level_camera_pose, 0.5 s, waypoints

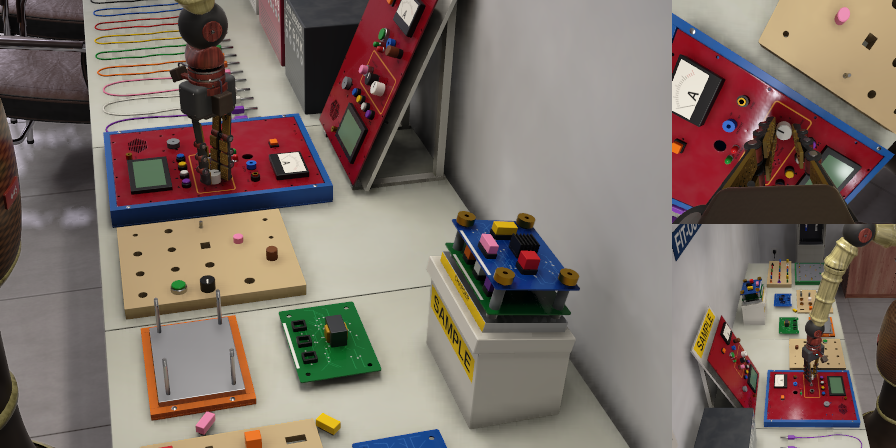R -215 864 1528, 0 100 -1, -67 0 -74, 25. Base. Camera 1744, 1 54 84, 100 -1 0
R446716632500600499433500426025 B500500500

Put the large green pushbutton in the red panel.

R446711632500600500432500427028
